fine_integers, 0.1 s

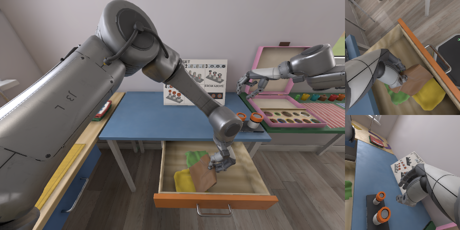R 664 -335 967, 16 18 -97, 63 74 24, 26, tips 15 30 134, 25 72 135, 7 72 135, -10 44 71. L 419 -163 762, 0 47 -88, 0 88 47, 0, tips 18 -45 132, 25 -61 134, 6 -60 134, -11 -47 61. Base. Head 0 38. Camera 141 -3 1255, 79 0 -62, 0 -100 0
66421,-33500,96722,10491,28481,3522,2577,1512,2958,13406,2540,7159,13508,684,7152,13530,-1048,4379,7133,41909,-16347,76235,54,30448,7681,0,1774,-4454,13203,2538,-6053,13415,620,-5997,13373,-1085,-4676,6057,0,0,0,9,6635

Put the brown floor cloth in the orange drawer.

66419,-33516,96714,10491,28485,3529,2562,1538,2938,13410,2538,7084,13507,687,7077,13534,-1060,4310,7073,41800,-17928,75451,59,30420,7834,29,1774,-4958,13011,2485,-5884,13324,692,-5844,13285,-1083,-4680,6050,-16,-1,2,3,6638
